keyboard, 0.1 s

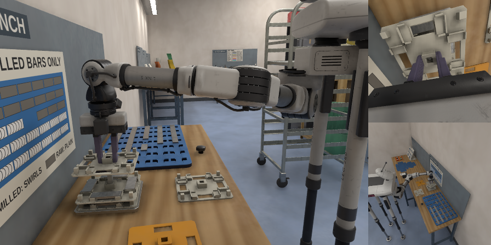R -211 257 665, 0 100 0, 100 0 7, 27. Base. Camera 377, -1 24 97, 100 3 0

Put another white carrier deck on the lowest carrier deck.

> f5 x9
